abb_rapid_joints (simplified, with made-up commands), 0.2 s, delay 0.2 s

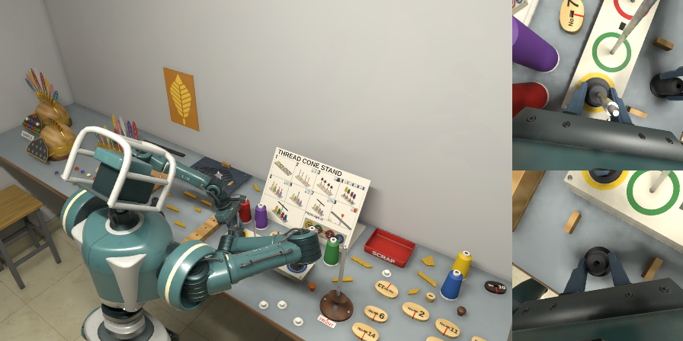R joints 93 37 -124 132 -138 53 70, 354 -75 25, 33 29 -90, 68 -74 1, 36. L joints 95 21 -117 89 -75 40 -20, 492 -8 50, 8 -42 -90, -99 -17 -1, 36. Torso joints 409. Base. Camera -440 -798 1204, 65 49 -58, 59 -81 -2
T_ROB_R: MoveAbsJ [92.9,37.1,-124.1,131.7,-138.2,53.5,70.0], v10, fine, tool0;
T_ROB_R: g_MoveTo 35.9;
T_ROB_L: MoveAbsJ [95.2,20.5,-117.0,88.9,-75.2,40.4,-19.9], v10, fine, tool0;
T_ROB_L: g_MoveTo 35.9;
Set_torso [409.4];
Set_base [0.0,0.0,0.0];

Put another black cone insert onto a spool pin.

T_ROB_R: MoveAbsJ [99.8,35.8,-119.4,135.1,-126.7,59.7,75.0], v200, fine, tool0;
T_ROB_R: g_MoveTo 0.0;
T_ROB_L: MoveAbsJ [97.1,22.6,-116.5,91.2,-74.6,41.6,-20.0], v100, fine, tool0;
T_ROB_L: g_MoveTo 53.9;
